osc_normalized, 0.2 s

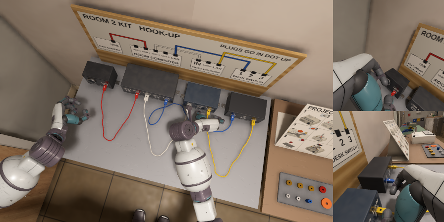R 771 -173 84, 62 -3 -79, -5 -100 0, 24, tips 24 27 134, 25 89 135, 8 54 93. L 614 380 272, 60 -40 -70, -54 -84 1, 14, tips 24 -34 133, 26 -83 135, 8 -54 93. Base. Camera 433 -30 1160, 27 7 -96, 25 -97 0

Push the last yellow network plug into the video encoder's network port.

[-0.197, -0.058, 0.171, 0.010, -0.060, 0.194, 0.38, -0.019, -0.030, 0.042, -0.013, 0.032, 0.047, 0.000, 0.000, 0.000, 0.000, 0.000, 0.000, 0.000, 0.000, 0.000, 0.77, 0.000, 0.000, 0.000, 0.000, 0.000, 0.000, 0.000, 0.000, 0.000, 0.000, 0.000, 0.000]
